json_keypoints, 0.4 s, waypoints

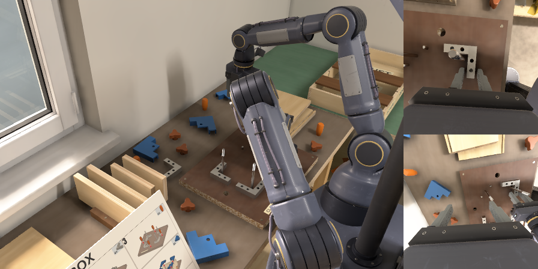R 523 -281 191, 0 0 -100, -100 7 0, 87. L 322 -231 30, 0 -34 -94, -100 1 0, 31. Base. Camera -63 738 908, 48 -64 -60, -80 -60 1
{"right": {"points": [523.6, -280.7, 311.4, 577.0, -285.0, 191.4, 470.0, -277.4, 191.5]}, "left": {"points": [322.6, -189.9, 142.7, 296.9, -230.6, 29.9, 347.4, -231.1, 29.9]}, "base": [0.0, 0.0, 0.000]}

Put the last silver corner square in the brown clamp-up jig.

{"right": {"points": [542.6, -240.7, 288.8, 596.1, -239.6, 168.8, 489.1, -232.0, 169.1]}, "left": {"points": [332.8, -164.9, 235.0, 307.1, -202.5, 121.1, 357.6, -203.1, 121.1]}}
